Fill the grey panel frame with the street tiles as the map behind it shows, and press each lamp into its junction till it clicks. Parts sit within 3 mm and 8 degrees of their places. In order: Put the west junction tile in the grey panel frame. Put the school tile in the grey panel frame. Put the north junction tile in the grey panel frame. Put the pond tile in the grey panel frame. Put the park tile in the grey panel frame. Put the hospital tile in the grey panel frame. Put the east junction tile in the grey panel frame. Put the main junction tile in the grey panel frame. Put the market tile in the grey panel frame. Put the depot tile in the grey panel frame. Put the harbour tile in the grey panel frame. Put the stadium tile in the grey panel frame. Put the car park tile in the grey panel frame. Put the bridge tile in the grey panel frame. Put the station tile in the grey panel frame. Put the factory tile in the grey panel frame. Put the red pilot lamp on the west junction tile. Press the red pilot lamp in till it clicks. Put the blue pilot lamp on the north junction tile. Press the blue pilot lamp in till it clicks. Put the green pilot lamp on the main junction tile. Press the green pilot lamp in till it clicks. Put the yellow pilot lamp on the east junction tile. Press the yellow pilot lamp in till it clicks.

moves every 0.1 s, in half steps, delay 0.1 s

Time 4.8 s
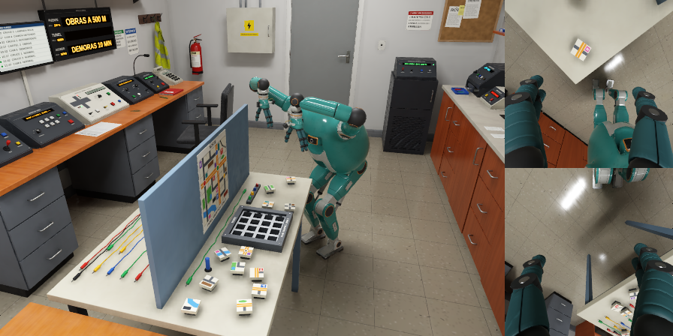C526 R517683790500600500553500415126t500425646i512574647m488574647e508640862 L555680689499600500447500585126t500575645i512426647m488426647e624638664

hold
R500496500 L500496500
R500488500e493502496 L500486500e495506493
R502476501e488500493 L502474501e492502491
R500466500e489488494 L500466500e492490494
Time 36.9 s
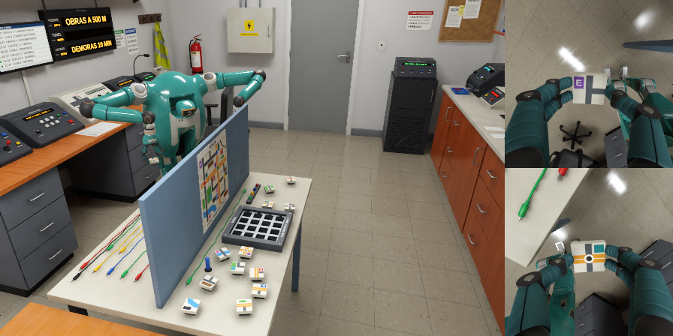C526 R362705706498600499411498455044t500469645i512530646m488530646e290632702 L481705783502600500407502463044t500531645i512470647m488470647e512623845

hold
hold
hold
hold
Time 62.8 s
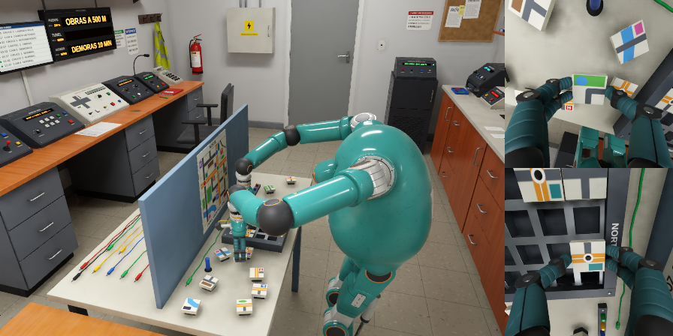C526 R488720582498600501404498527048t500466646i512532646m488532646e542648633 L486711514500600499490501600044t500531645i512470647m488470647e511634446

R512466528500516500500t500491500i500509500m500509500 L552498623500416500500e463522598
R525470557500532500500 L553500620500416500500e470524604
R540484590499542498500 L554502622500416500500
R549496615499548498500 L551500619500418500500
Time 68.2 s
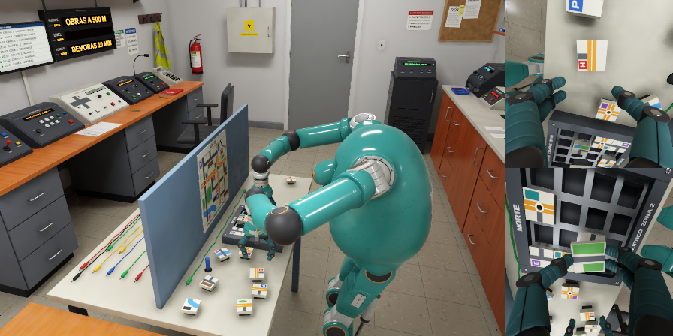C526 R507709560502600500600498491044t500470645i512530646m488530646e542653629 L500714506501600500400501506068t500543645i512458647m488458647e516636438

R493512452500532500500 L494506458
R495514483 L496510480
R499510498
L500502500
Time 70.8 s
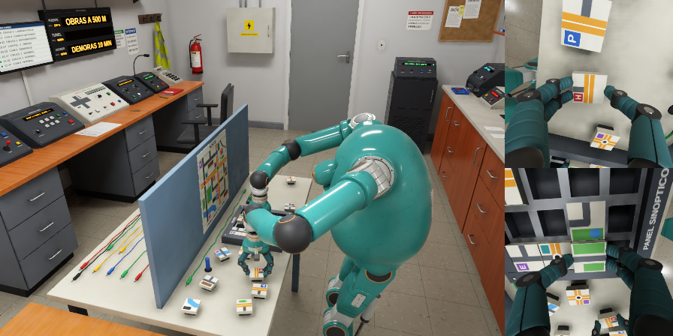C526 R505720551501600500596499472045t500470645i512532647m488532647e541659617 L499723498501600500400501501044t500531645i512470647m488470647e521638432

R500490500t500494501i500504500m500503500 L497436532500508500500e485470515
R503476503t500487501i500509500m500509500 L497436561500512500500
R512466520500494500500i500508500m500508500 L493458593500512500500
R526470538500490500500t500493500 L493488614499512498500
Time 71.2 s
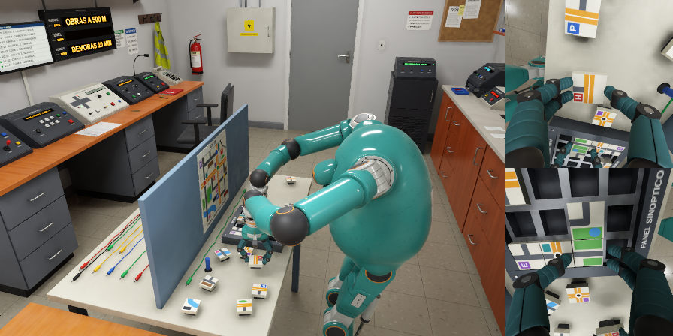C526 R505718551501600500596499472056t500464645i512536647m488536647e540658617 L499711504501600500400501507044t500531645i512470647m488470647e518633435

R542482567499490498500t500498500 L494500624499512498500
R557494592499492498500 L494500624500510500500
R567502604500492500500 L494500624501510502500e458518614
R570502605500492500500 L493500623501512502500e467512618
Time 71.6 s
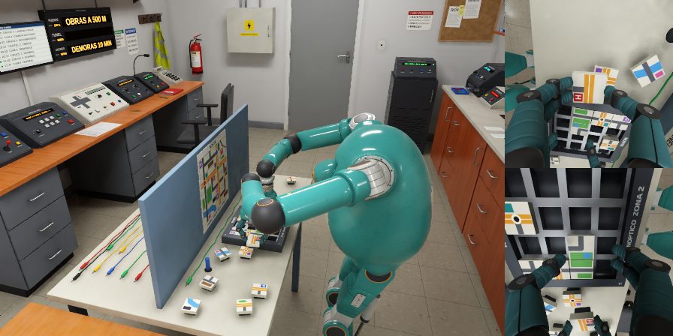C526 R514714565501600500598499479068t500457645i512542647m488542647e545656633 L497709530502600499401502516044t500531645i512470647m488470647e506639457

R569504603501494498500 L493500623500512500500e478512619
R567502602501494498500 L492500619502510499500e489510615
R567504604499494498500 L495504599502510499500
R566502600500494500500 L496504574501508502500
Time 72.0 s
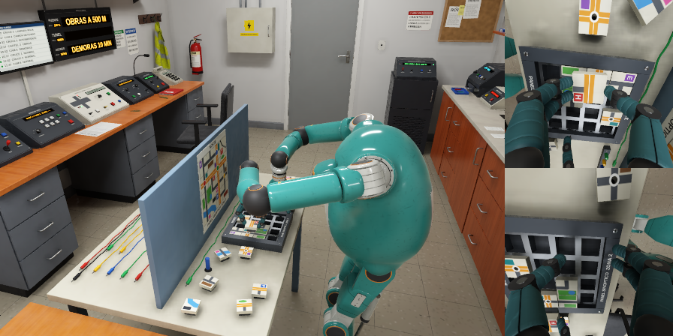C526 R528714587501600500599499483068t500457645i512542647m488542647e560655655 L496709556502600499403502524044t500531645i512470647m488470647e501642482

R557504584500494500500 L498508544
R543506563501494498500 L499508519
R523508537 L499506504
R509508516
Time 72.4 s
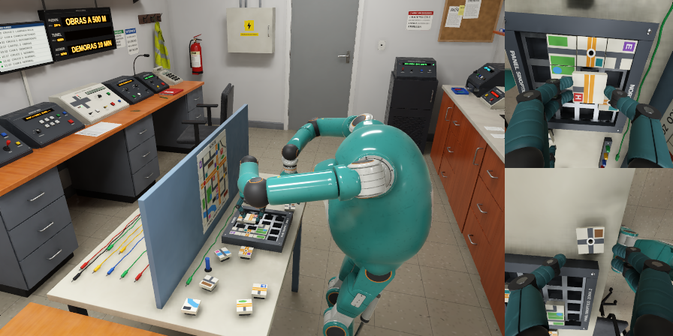C526 R541715605501600500599499488068t500457645i512542647m488542647e578650670 L496711567501600499404502527044t500531645i512470647m488470647e502643494

R502506506500500500500
hold
hold
R500500500
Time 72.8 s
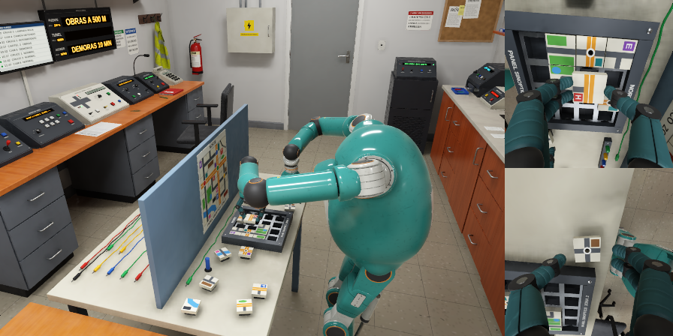C526 R542716607502600500599498488068t500457645i512542647m488542647e580650671 L496711567501600499404501527044t500531645i512470647m488470647e502643494

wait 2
R498512499t500505500i500495500m500495500 L500516500500502500500
R495524497500502500500 L502532501
R495532497t500505500i500495500m500495500 L502536501
R498532499t500505500i500495500m500495500 L501528502
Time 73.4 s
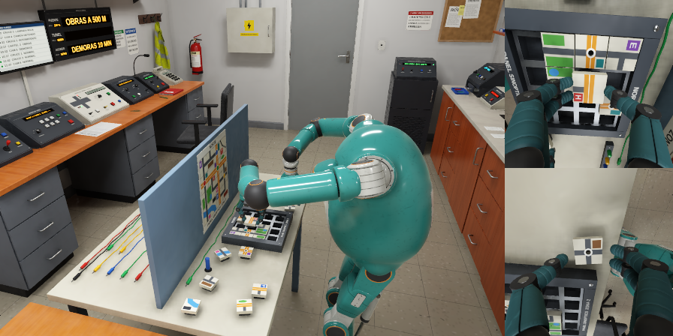C526 R541719607502600500599498487061t500461646i512538647m488538647e580652670 L496715567501600499404502528044t500531645i512470647m488470647e502645494

R500526500t500505500i500495500m500495500 L500522500
R500516500t500505500i500495500m500495500 L502516499
R498508501t500505500i500495500m500495500 L500508500
Rt500505500i500495500m500495500 L500504500
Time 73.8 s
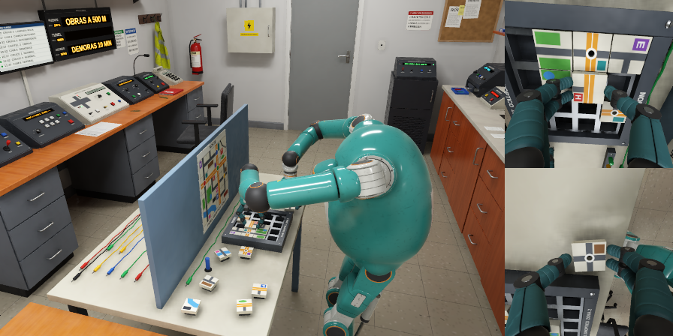C526 R541724607502600500599498487050t500466646i512533647m488533647e580655670 L496719567501600499404501528044t500531645i512470647m488470647e503648494

Rt500505500i500495500m500495500
Rt500501500i500499500m500499500
Rt500506499i500496499m500496499
Rt500511497i500492498m500492498
R500500500t500514496i500489497m500490497
hold
R500494500t500514497i500489498m500489498 Lt500489497i500508498m500508498
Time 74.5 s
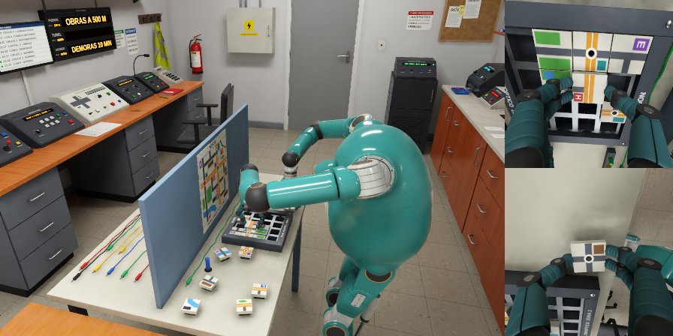C526 R541724607502600500599498487044t500469645i512530647m488530646e580655669 L496719568502600499404502528044t500531645i512470647m488470647e503648495

R500470500500498500500 Lt500496499i500503499m500503499
R497442497500492500500 L500504500t500501500i500499500m500499500
R479428483500464500500 Lt500502500i500498500m500498500
R460434468500434500500 L500500500t500503500i500496500m500496500
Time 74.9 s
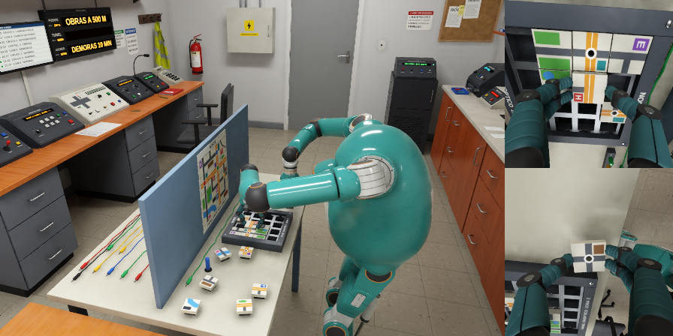C526 R540716606502600500600498493044t500469645i512530647m488530647e579652670 L496719568502600499404502528046t500532645i512469646m488469646e503648495

R441458454500410500500 L499490498t500504500i500495500m500495500
R431486449500398500500 L499478496t500510500i500488500m500488500
R430498445500392500500 L496468480500498500500i500491500m500490500
R433500446500394500500 L494470456500496500500m500494500
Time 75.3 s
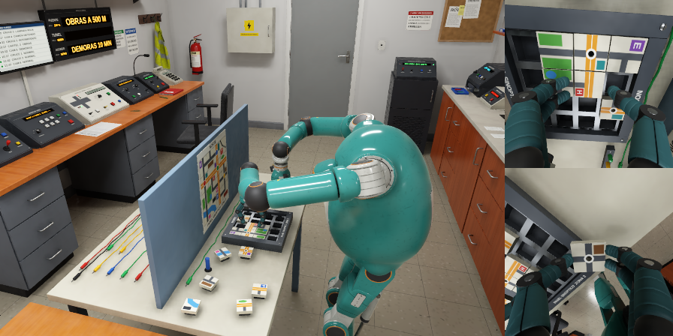C526 R527709597502600501582498557044t500469645i512530647m488530647e566647663 L496716567501600499404501528060t500539646i512462647m488462647e502647494

R441504452501406502500 L488482420
R452508462499424502500 L482494393
R471512477498452501500 L480500381
R487514491500480500500 L482500385
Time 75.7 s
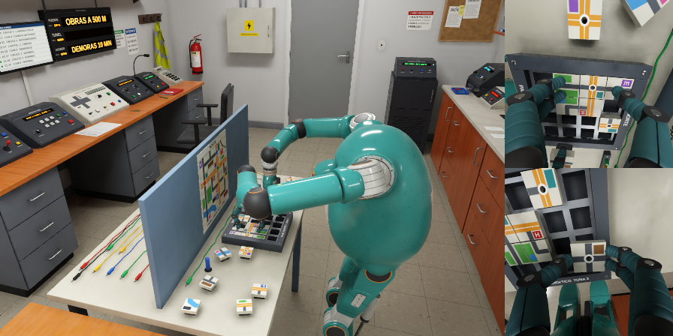C526 R516710587501600501532498595044t500469645i512530647m488530647e554646652 L493713548501600499403501526068t500543645i512458646m488458646e502643478

R498510499501494502500 L485502404
L490504428
L494508456
L496510480
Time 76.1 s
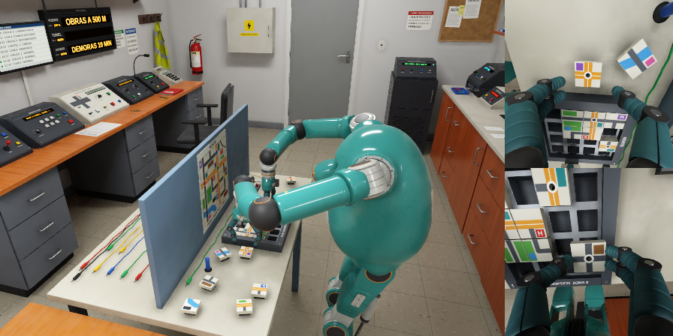C526 R515712587500600502527498596044t500469645i512530647m488530647e553647650 L490714530501600500404501526068t500543645i512458646m488458646e505641459

L498506494
hold
hold
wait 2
R502518499 L501512502500498500500t500495500i500505500m500505500
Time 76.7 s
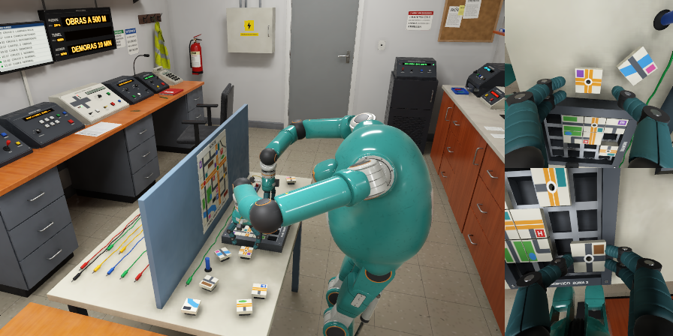C526 R515712587500600502528498596044t500469645i512530647m488530647e553647650 L489715528501600499404501526068t500543645i512458646m488458646e506641457

R504532501 L501526502
R504536501 L502536501t500495500i500505500m500505500
R500530500 L502534501t500495500i500505500m500505500
R500524500 L500526500t500495500i500505500m500505500
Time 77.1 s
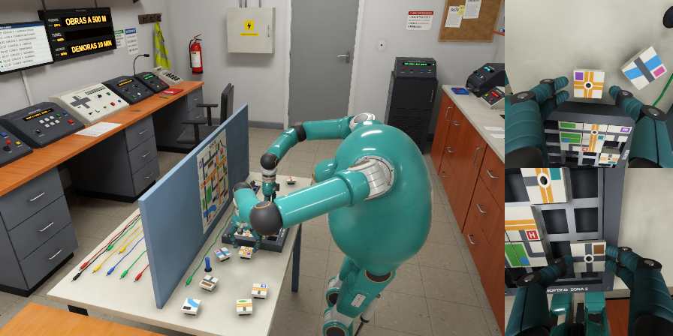C526 R516718587500600502528498596044t500469645i512530647m488530647e554650650 L490720529501600499403502525059t500539646i512463646m488463646e506643458

R500516500 L500518500t500495500i500505500m500505500
R500510500 Lt500495500i500505500m500505500
L500504500t500495500i500505500m500505500
Lt500495500i500505500m500505500
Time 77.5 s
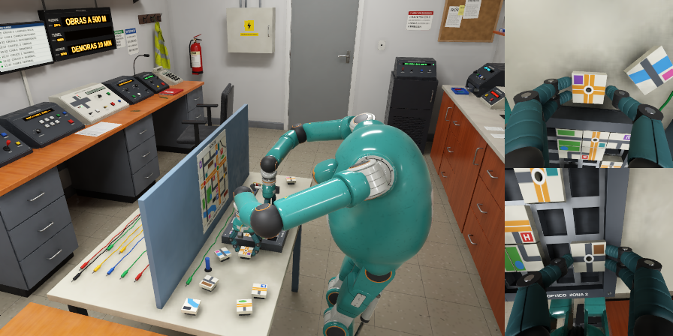C526 R516720587500600502528498596044t500469645i512530647m488530647e554651649 L490723529501600499403501525048t500533646i512468647m488468647e507646459

Lt500499500i500501500m500501500
Lt500495498i500504499m500504499
Lt500489497i500508498m500508498
Lt500486497i500510498m500510498
Lt500487497
Rt500511497i500492498m500492498 L500496500t500486497i500510498m500510498
Rt500504500i500497500m500497500 L500474500t500487497
Rt500499500i500501500m500501500 L500450506500508500500
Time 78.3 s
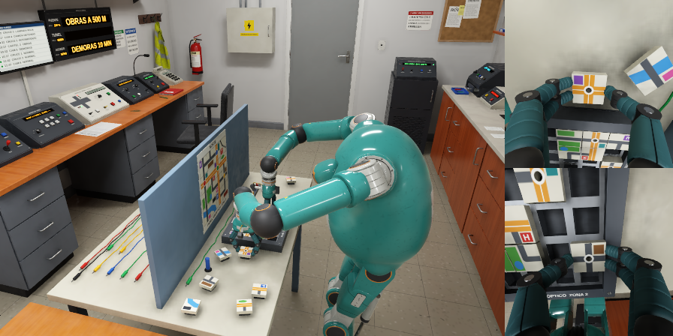C526 R516720587500600502527498596044t500469645i512530647m488530646e554651649 L490723528501600499403502525044t500531645i512470646m488470646e507646459

Rt500498500i500502500m500502500 L502436530500530500500
R501502502t500497499i500504500m500504500 L508436558500556500500
R501490502t500496499i500505500m500505500 L515458587499578498500e476478576
R501474504498502499500t500489499i500512500m500512500 L520484605499592498500e476492596
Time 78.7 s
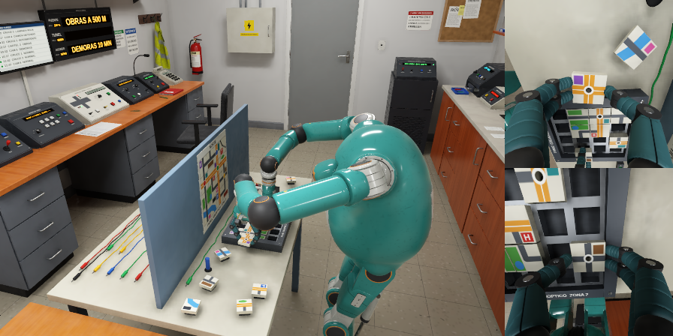C526 R515720587500600502527498596048t500466646i512532646m488531646e554652649 L491711535501600499411501546044t500530645i512470646m488470646e504640463

R508466521498512501500t500491500i500509500m500509500 L521498610500598500500e482502605
R519470545500524500500 L521502610502598499500e491504607
R531480579500536500500 L519500611502598499500
R540494605500544500500 L519500609502596499500
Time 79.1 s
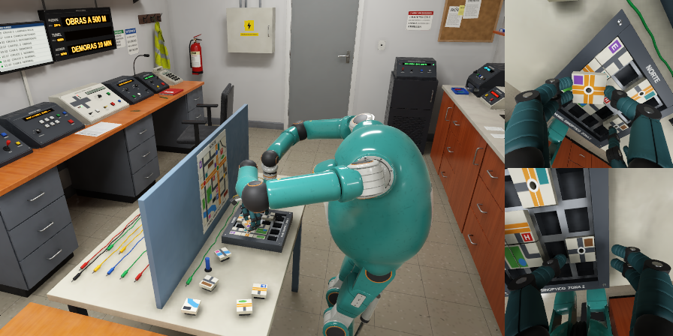C526 R517714591500600501536499593067t500457645i512541646m488541646e556648654 L495709557501600498462502592044t500530645i512470646m488470646e500639485

R544502616499546498500e588474577 L518502591500580500500
R544502618499546498500 L513504567500562500500
R546502618500546500500 L507508540502538501500
R546502616500544500500 L503510518502516501500
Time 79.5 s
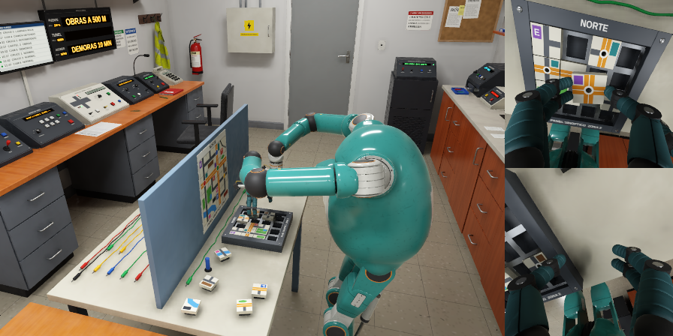C526 R526714615501600501565499576068t500457645i512542646m488542646e575643670 L499710577500600498520502598044t500530645i512470646m488470646e503639504

R544502616502544499500 L499506504500504500500
R544502618502546499500 L500504500500502500500
R544502618500546500500
R544502618500546500500 L500500500
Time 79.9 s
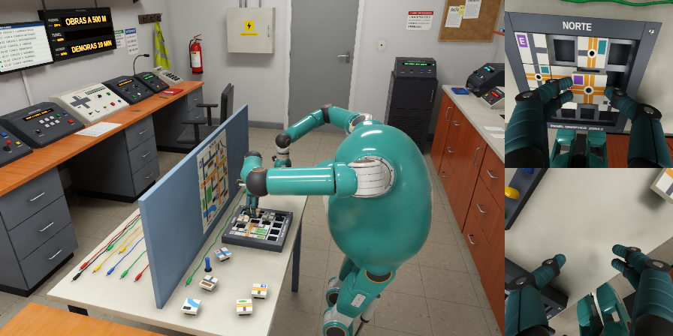C526 R536714641501600501586498550068t500457645i512542646m488542646e596636679 L499711579499600498528502596044t500530645i512470646m488470646e503640507

R546502616500546500500
R543502615500544500500
R536502598500536500500
R528504575500528500500
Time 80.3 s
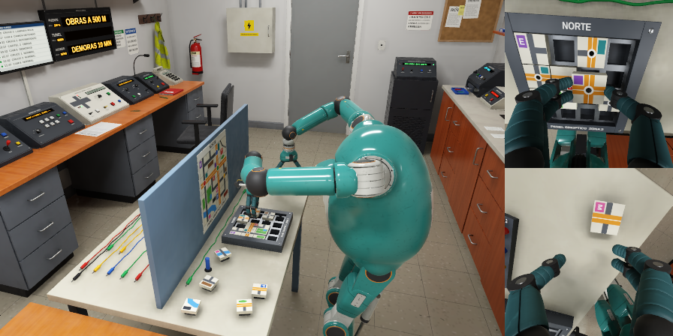C526 R546715666501600500598499518068t500457645i512542646m488542646e612627682 L499711579499600498528502596044t500530645i512470646m488470646e503640507

R516506543502518499500
R508508521502508499500
R502508506
hold
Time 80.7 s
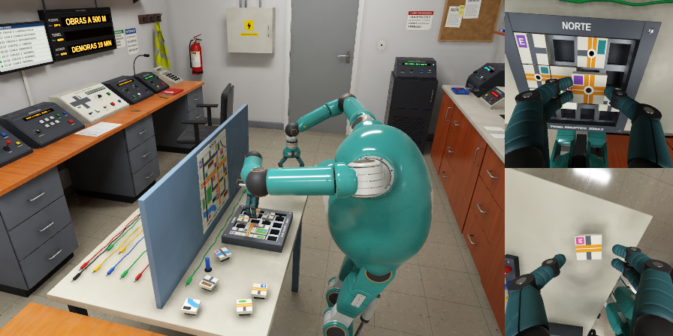C526 R550716677501600500600499504068t500457645i512542646m488542646e616625681 L499711579499600498528502596044t500530645i512470646m488470646e503640506

hold
hold
hold
R499512498t500505500i500495500m500495500 L502516499
R498524499 L504530501
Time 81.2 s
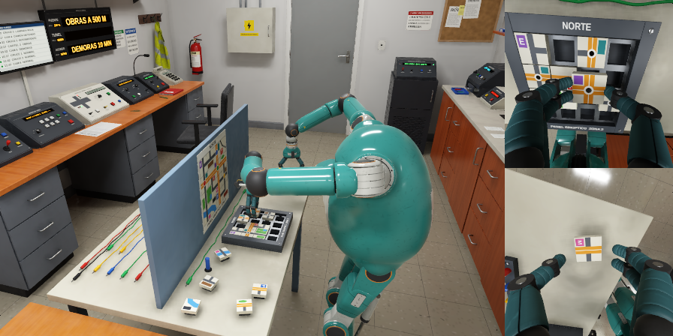C526 R550716677501600500600499504068t500457645i512542646m488542646e616625681 L499711579499600498528502596044t500530645i512470646m488470646e503640507

R498534499t500505500i500495500m500495500e490512501 L506534500
R498532501500498500500t500505500i500495500m500495500 L502528499500502500500
R500526500t500505500i500495500m500495500 L500522500
R502520499t500505500i500495500m500495500 L500516500
